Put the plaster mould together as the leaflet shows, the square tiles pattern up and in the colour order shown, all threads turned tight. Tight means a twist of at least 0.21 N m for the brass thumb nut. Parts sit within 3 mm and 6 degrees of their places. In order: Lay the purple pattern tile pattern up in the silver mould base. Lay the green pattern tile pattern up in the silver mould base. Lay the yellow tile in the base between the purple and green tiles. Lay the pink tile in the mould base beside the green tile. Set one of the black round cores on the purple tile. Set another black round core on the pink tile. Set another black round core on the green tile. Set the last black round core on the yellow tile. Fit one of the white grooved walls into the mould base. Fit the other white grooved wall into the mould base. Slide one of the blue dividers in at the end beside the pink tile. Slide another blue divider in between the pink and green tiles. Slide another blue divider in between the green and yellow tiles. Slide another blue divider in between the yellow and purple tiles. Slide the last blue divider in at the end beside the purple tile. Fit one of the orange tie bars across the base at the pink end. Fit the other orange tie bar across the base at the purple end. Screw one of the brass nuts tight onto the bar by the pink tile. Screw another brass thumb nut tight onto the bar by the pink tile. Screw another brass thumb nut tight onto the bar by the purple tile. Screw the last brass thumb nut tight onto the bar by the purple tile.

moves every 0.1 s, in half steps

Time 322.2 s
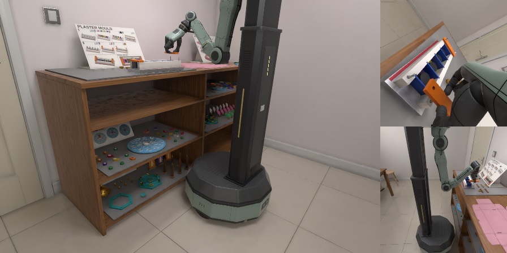C520 R467513640474593526429500430014t522533629i523579630m508554576r487552567e546514604

R529516459
R519512472t501506498
R511506486t501503498i501496498
Rt500502499i500497499
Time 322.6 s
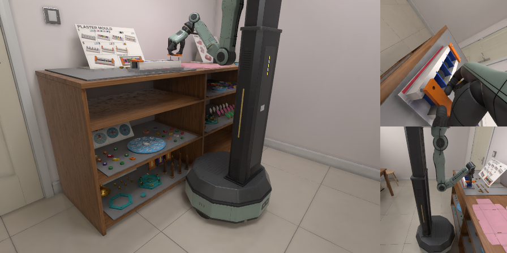C520 R472516634475593525429500430015t523533629i523579630m508554576r487552567e553515598

Rt500502499m500500501r500499501
R499500502499500497500m500500502r500499502
hold
hold
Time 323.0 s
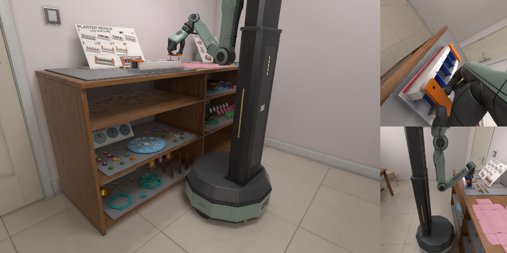C520 R472516634476594525429500430015t523533629i523579631m508554578r487551569e552515598

hold
R499502497503498502500
R499504497505498503500
R499504497504498500500
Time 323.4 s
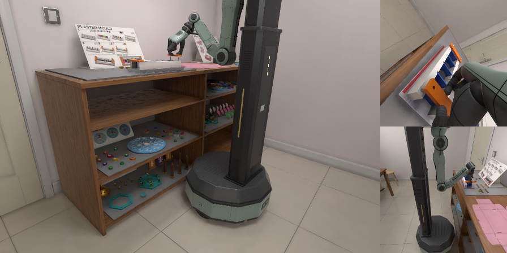C520 R472516634474593527429501429015t523533629i523579631m508554578r487551569e553515597

R498504499504498500500
R497508501
R498510499
R500510500
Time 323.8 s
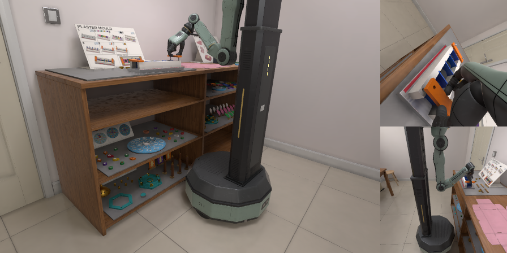C520 R471518633474592528430502428015t523533629i523579631m508554578r487551569e554515596

R500512500
R500512500m500499501r500500501
R500512500
R500510500
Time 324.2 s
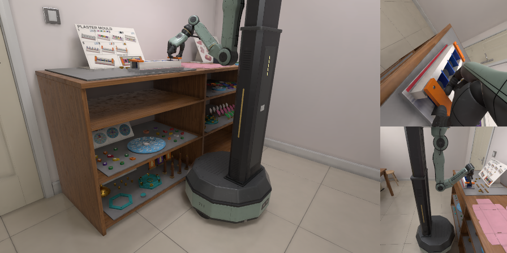C520 R471521633474592528430502428014t523533629i523579630m508553579r487551570e556515595

R500510500
R500514500i501495498m500501499r500500499
R500498500t500503499m500501498
Rr500501498
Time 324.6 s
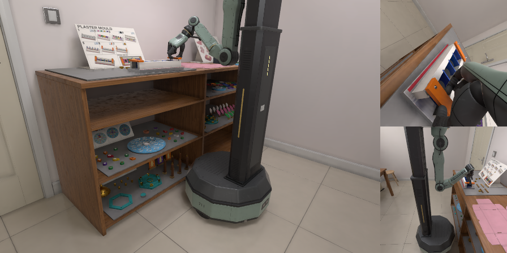C520 R472521633474592528430502428015t523533629i523579630m508554578r487551569e556515595

Rm500500498
hold
hold
hold
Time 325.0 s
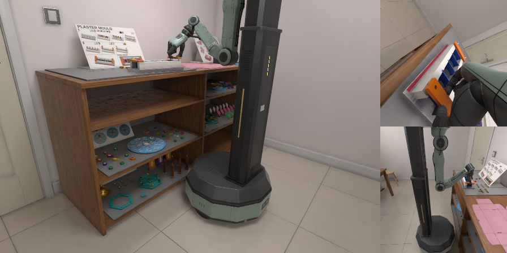C520 R472521633474592528430502429015t523533629i523579630m508554576r487552568e556515595

R499500497t500502499i500496499
R499502497m500500501r500499501
R503502499m500500502
R503502502t500503499m500500501
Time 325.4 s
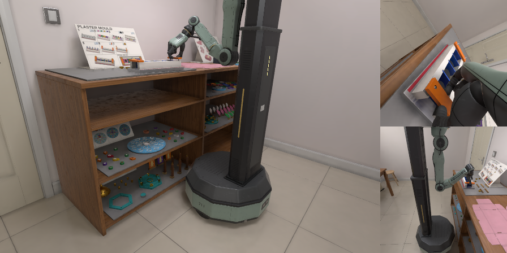C520 R472521633474592528430502428015t523533629i523579630m508554577r487551569e556515594

R499502502t500502499
R494502499m500500501
R497500501r500500501
R502500504
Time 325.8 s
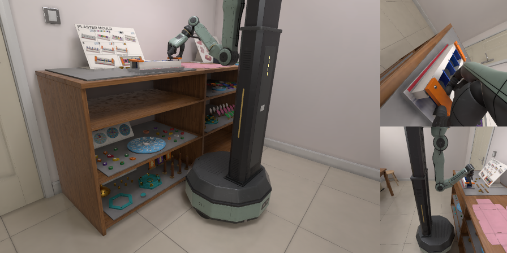C520 R472522634474592528430502428015t523532629i523579630m508554578r487551569e556515595

R499502502
R495502497
R497502501
R501502505
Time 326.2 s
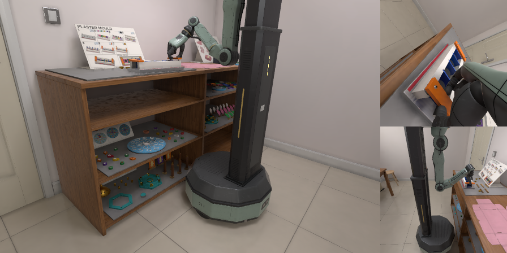C520 R471522634474592528430502428015t523532629i523579630m508554578r487551570e556515594

R501502503t500503499m500500499r500500499
R499502497t500504499i501495498
Ri501494498m500500498r500501498
R500500500t500502499i501496499
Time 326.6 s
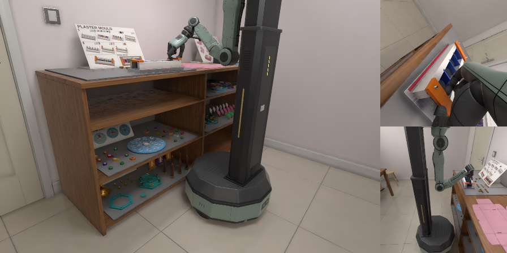C520 R471522633474592528430502429015t523532629i523579630m508554577r487551568e557515594

Ri500497499m501500500r499500500
Rm500500501r500499501
Rt499502499m500500502
R500504500r500500501
R500506500
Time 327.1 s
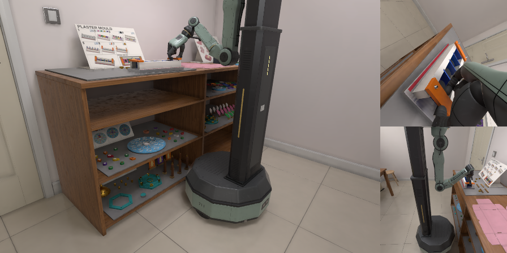C520 R471523633474592528430502429015t523532629i523579631m508554578r487551569e557515594

R500508500
R500508500
Ri501496499
Rt500503499i501495499m500500499
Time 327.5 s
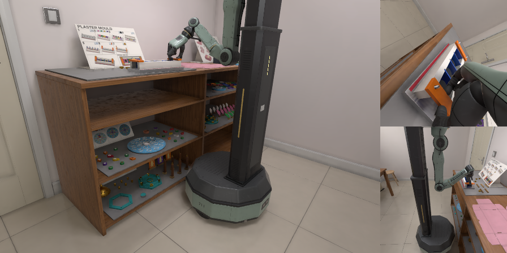C520 R471523633474592528430502429015t523532629i523579630m508554578r486551569e557514594

Rt500504499r500500499
Rt500505498i501494498m500500498
Rt500506498i501493498r500501498
R500506500503500502500
R500506500505500503500
hold
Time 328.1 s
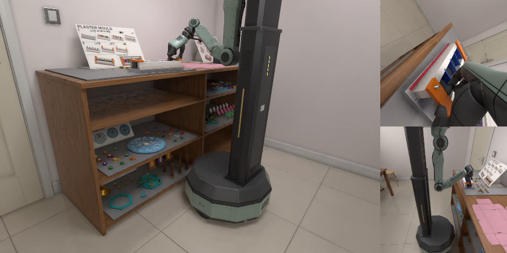C520 R471523633472591530430502429015t523532629i523579629m508554576r486552567e558514593

hold
R500508500
R502512501
hold
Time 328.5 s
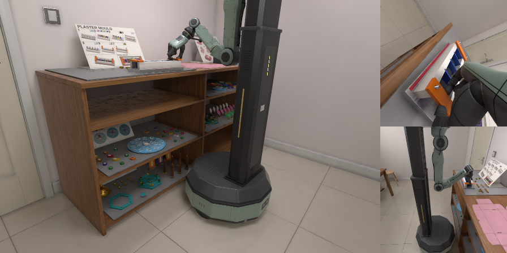C520 R471523633472591530430502429015t523532629i523579629m508554576r486552567e559514592

hold
R500512500502500501500
R502512501503500502500
hold
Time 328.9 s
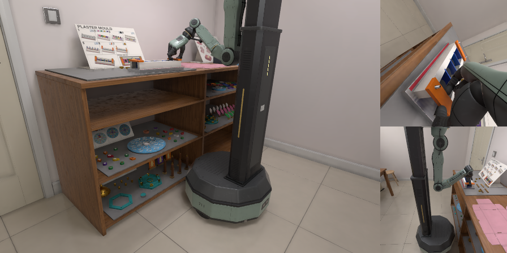C520 R471523633470590531430501429015t523532629i523579629m508554576r486552567e560514591

R500512500
R500514500
R502516501
hold
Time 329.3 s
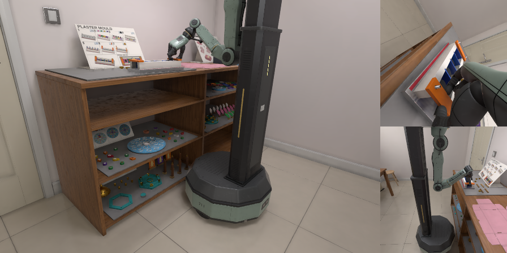C520 R471524633470590531430501429015t523532629i523579629m508554576r486552567e560514591

hold
Rt500503499i500496500
R500512500t500501500i500499500
R500508500t500499500i500501500
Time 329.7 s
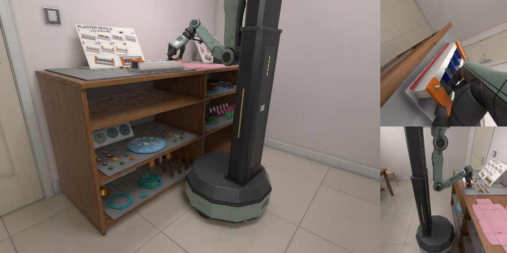C520 R471524634470590531430501429015t523532629i523579628m508554576r486552567e560514591

R500504500
R501496498t500498500i500501501
R501488498i500501501
R500476500t499494500i499505500m500500501r500500501
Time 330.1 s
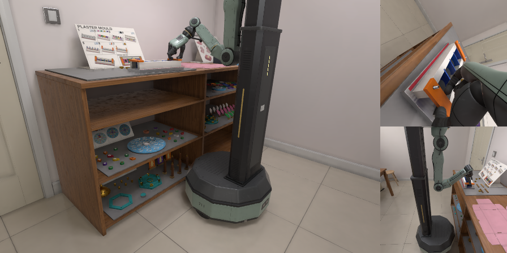C520 R472522633471591531430502429019t523530629i523581629m508554576r486552567e559514592

R500466500i499506501m500499506r500498505
R500464500t499497500m500500507r500499506
R500470500m500500507r500499506
R499482502m500500507r500499506
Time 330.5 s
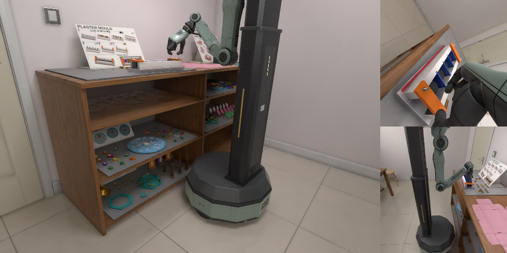C520 R471515633471590531430502429025t522525629i522586630m508553584r486550574e555515595

Rr500498505
R500500500m500499504r500498504
hold
Ri500501501
Rt501498504i500505507m499500505
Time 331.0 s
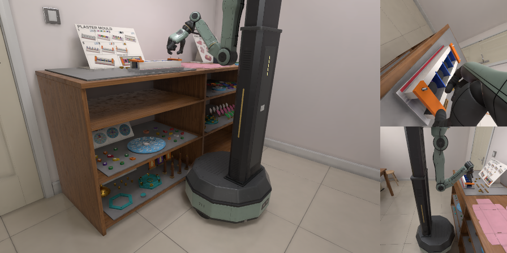C520 R471514633471590531430502429025t522525629i522587631m508552590r486548579e555515596

Rt501488515i501516517m498502524
Rt500475519i504528518m498526548
Rt500469513i507530510m500565551
Rt499476503i506516502m502561531
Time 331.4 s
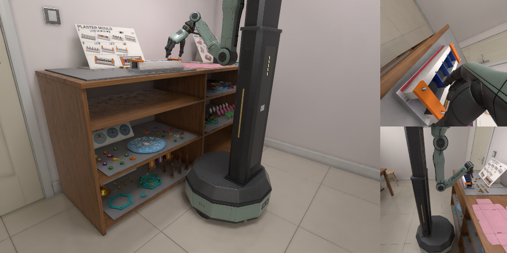C520 R471514634471590531430502429094t522495649i528621650m507596648r486548579e555515596

Rt497488499i504504500m502543508
Rt497495499i502503500m501518500
Rt498498499
hold
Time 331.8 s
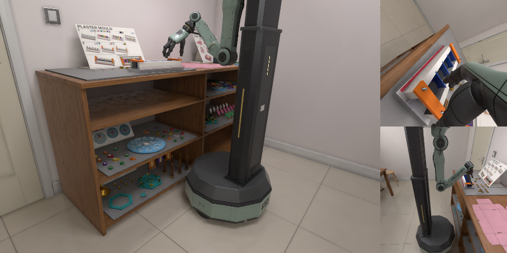C520 R471514634471590531430502429115t519487647i530624649m508625650r486548579e555515596

R497498501t500503501i500498501m500498500
R485490498498506499500t500507502i500496501m500494500
R468484495496514495500t500509501i500492500m500491500
R451478492491520492500t500510500i500491500m500490500
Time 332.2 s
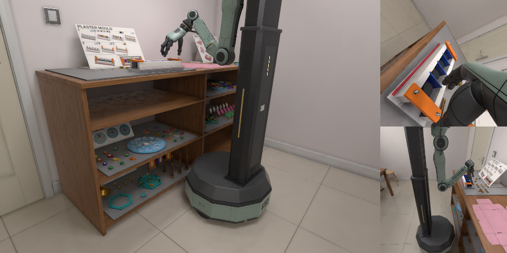C520 R467512633476592531425502434102t520496649i530617650m508617650r486548579e552514598

R439476489489524491500t500510499i501491499m500489500
R430480489486528492500t500510500i501491500m500489500
R425488489483532493500t500510500i500490500m500489500
R425500489485532494500t500510500i500490500m500490500
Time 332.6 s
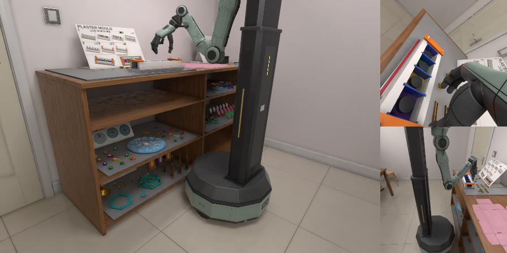C520 R452509630489596525412502453076t520509649i531604650m508603650r486548579e537513606

R424516490484532495500t500511500i500489500m500490500
R424528490483532497500t500510500i500489500m500489500
R426536491483532497500t500510500i500489500m500489500
R427538490482532499500t500509500i500490500m500489500
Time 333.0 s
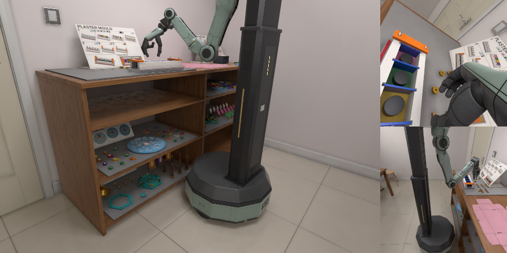C520 R435515628499599513403502476049t520522649i531590650m508589650r486548579e528510607

R429536491484532500500t500508500i500495500m500495500
R435530492486530501500t500502500i500495500m500496500
R444526492487526502500t500503500i500497500
R458520496489520503500t500502499m500497499
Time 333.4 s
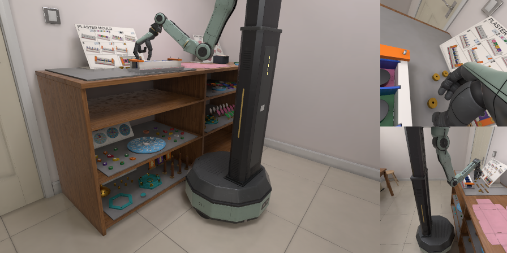C520 R422522625502600503400502497038t520527649i531584650m508584650r486548579e521508607

R473514498494512503500t500501500m501500500
R487506499496506502500t500501500m500501500
hold
hold
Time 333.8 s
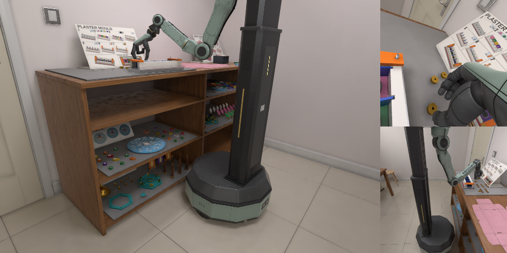C520 R419523625501600500400501501036t520529649i531584650m508584650r486548579e520508607

hold
hold
R500510500
R500520500
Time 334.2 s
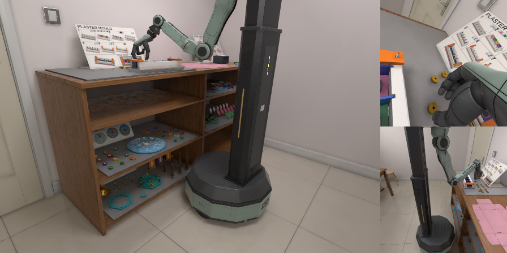C520 R419524625501600500400501501036t520529649i531584650m508584650r486548579e520508607

R501528498502500501500
R501532498
R503532499
R503526499
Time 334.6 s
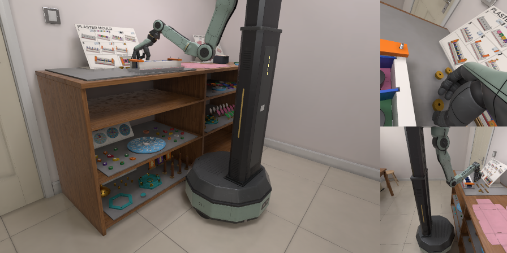C520 R419531625500600500400500501036t520529649i531584650m508584650r486548579e524509606

R500520500
R500514500
R500508500
hold
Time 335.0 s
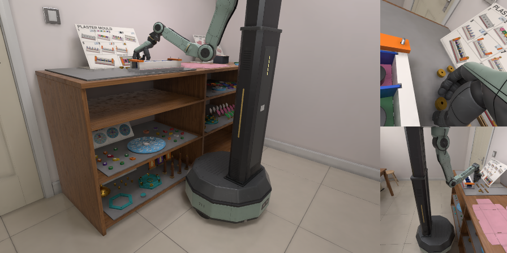C520 R419534625500600500400500501036t520529649i531584650m508584650r486548579e525510605

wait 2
Rt500503500i500496500m500497500
Rt500505500i500494500m500495500
Ri500494500
Rt500504500i500494500m500495500
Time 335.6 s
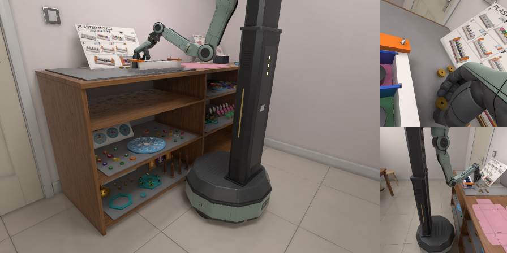C520 R419534625500600501400500501027t520533649i531578650m508580650r486548579e525510605

Rt500504500i500494500m500495500
Rt500504500i500494500m500495500
Rt500499500i500499499m500495500
Rm500495500
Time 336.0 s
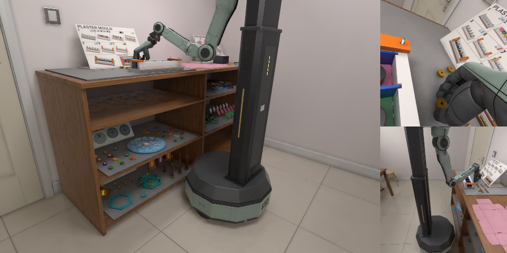C520 R419533625500600500400500501021t520534649i531574651m508574650r486548579e525510605

Rt500503499i499496499m500500499
Rt500509498i499494499m500500499r500501499
Rt501512498i499493499m500498499r500500496
Rt501511498m500497499
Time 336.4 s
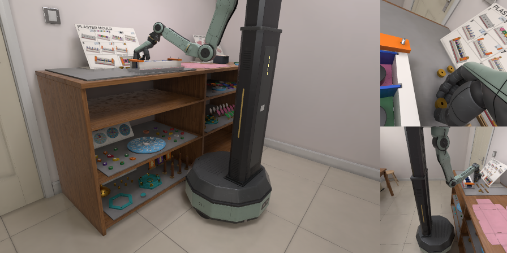C520 R419534625500600500400500501019t519535649i531574650m508574650r486549578e525510605

Rr500500496
Rr500500497
Ri499493498m500496499r500501497
Rr500501497
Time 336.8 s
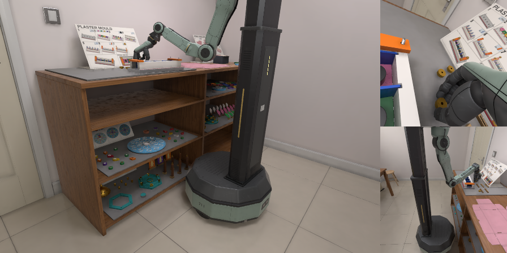C520 R419533625500600500400500501019t519535649i531573651m508573650r486549573e525510605

Rt502511497r500501497
R500494500m500496498r500501497
R500484500r500501497
R500468500t501511497i498493498r500501498
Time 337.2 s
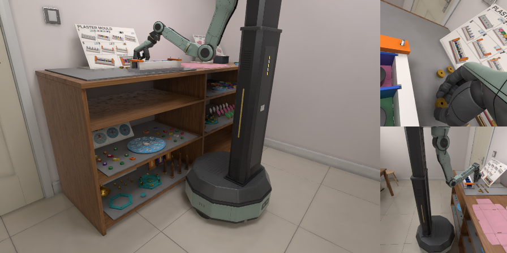C520 R419532625500600500400500501018t520536649i532573651m508573649r486550569e524509605

R499452497500498500500t501512497r500502498
R496444486500490500500
R494446466500478500500i499492497
R493454452500470500500t501513496
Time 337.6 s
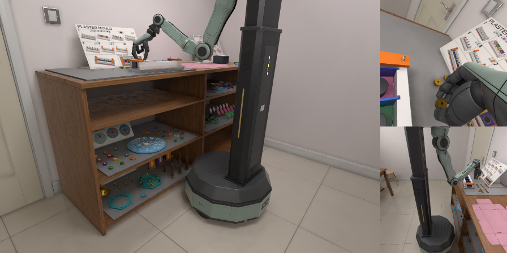C520 R419521621500600501400500493018t520536649i531573650m508573649r486552567e519508606

R493456449498468499500m499495498
R492456447498466499500
R491454448500466500500
R491456448498466499500
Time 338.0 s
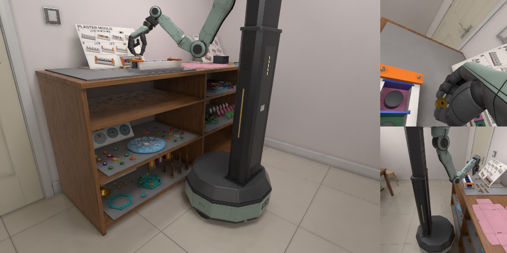C520 R417511610499600501405500468018t519536648i532573650m507573649r486552567e512504607

R492464447498466499500
R491478448498466499500
R491492448498466499500
R493508452498470499500
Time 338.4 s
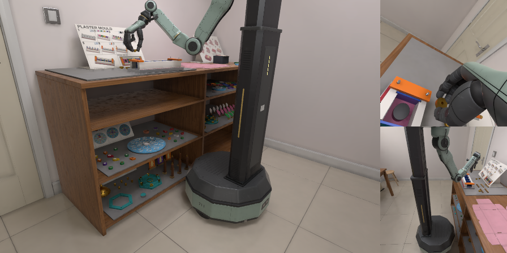C520 R415506598500600501417500444018t519536648i532573650m507573649r486552567e504501606

R495516458499474502500
R496518467499478502500
R497518477498484499500
R497512485498490499500
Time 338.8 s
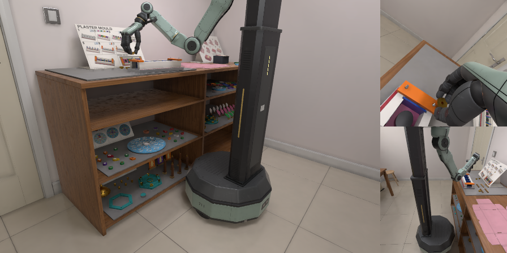C520 R414510590500600500428500431017t520537648i532573650m507573649r486552567e503500604

hold
hold
hold
hold
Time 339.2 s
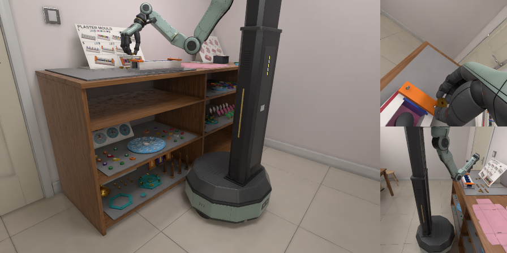C520 R414510589500600500429500430017t520537648i532573650m507573649r486552567e503500604

R500502500
R498504499
R500508500
R500510500
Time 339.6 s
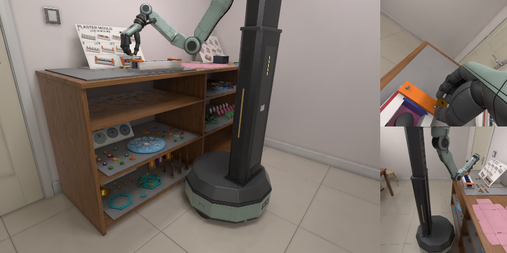C520 R413511589500600500429500430017t520537648i532573650m507573649r486552567e503500604

R500512500
R500510500
R502510501
R502512501
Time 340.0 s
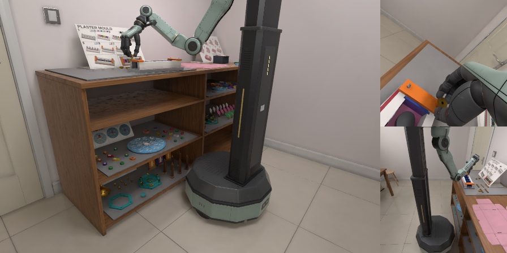C520 R413514589500600500429500430017t520537648i532573650m507573649r486552567e504501603

R500512500
hold
R502502501
hold
